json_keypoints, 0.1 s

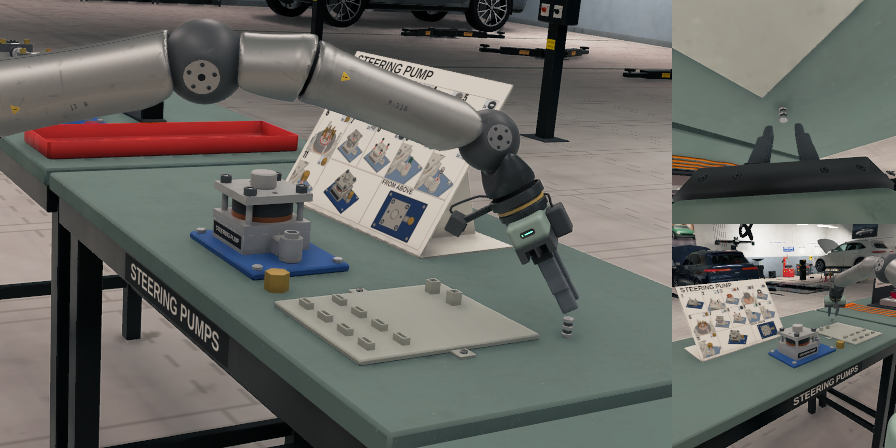R 762 -419 45, 39 -37 -84, 69 73 0, 30. Base. Camera -182 -1392 460, 50 83 -25, 86 -50 7
{"arm": {"points": [714.4, -374.7, 146.2, 744.4, -437.5, 45.3, 778.7, -401.1, 45.3]}, "base": [0.0, 0.0, 0.000]}

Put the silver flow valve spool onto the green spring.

{"arm": {"points": [714.8, -374.1, 142.7, 745.0, -436.9, 41.9, 779.2, -400.6, 41.8]}, "base": [0.0, 0.1, 0.000]}
